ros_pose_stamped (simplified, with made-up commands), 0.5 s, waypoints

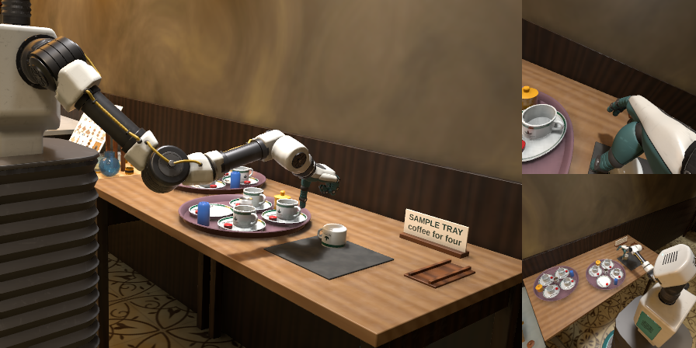R 638 -446 919, 33 23 -91, 94 -18 30, 88, tips 15 -5 124, 24 98 126, 6 98 126, -10 40 66, -22 39 59. Base. Camera -564 -1434 1320, 69 69 -22, 72 -69 5
pose: {position: {x: 0.6379, y: -0.4464, z: 0.9190}, orientation: {x: 0.740, y: 0.639, z: 0.206, w: 0.022}}
gripper: {position: 0.0879}
thumb: {thumb_x: 0.0149, thumb_y: -0.0045, thumb_z: 0.1245}
index: {index_x: 0.0237, index_y: 0.0983, index_z: 0.1255}
middle: {middle_x: 0.0064, middle_y: 0.0984, middle_z: 0.1255}
ring: {ring_x: -0.0097, ring_y: 0.0404, ring_z: 0.0661}
little: {little_x: -0.0215, little_y: 0.0388, little_z: 0.0594}
base: {forward: 0.0000, left: 0.0000, turn_left: 0.000}

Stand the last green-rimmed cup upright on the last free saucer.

pose: {position: {x: 0.6208, y: -0.5182, z: 0.9193}, orientation: {x: 0.846, y: 0.412, z: 0.323, w: -0.103}}
index: {index_x: 0.0236, index_y: 0.0987, index_z: 0.1255}
middle: {middle_x: 0.0063, middle_y: 0.0986, middle_z: 0.1255}
ring: {ring_x: -0.0097, ring_y: 0.0404, ring_z: 0.0665}
little: {little_x: -0.0214, little_y: 0.0387, little_z: 0.0595}
